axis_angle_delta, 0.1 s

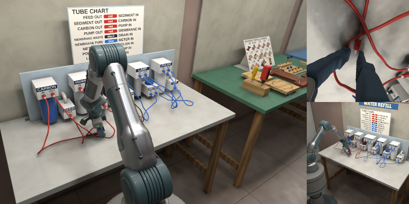R 636 28 19, 27 -21 -94, 95 -8 29, 20. Base. Camera -420 190 796, 80 -35 -49, -37 -93 6

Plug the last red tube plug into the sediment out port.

position: -0.5 0.4 -0.1; gripper: 2.1
base: 0.0 0.0 0.0
